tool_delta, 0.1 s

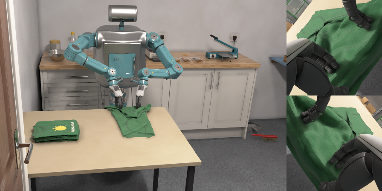R -124 839 2029, 0 100 0, 48 0 -88, 40, tips 15 19 125, 21 74 126, 4 75 125. L 10 839 2050, 0 100 0, 10 0 100, 40, tips 15 -19 124, 21 -74 125, 4 -74 125. Base. Camera 856, 2 35 94, 100 -5 0

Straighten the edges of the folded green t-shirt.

R500500500500500500490t500506500i500494500m500495500 L500500500500500500492t500495500i500504500m500505500 B500500500
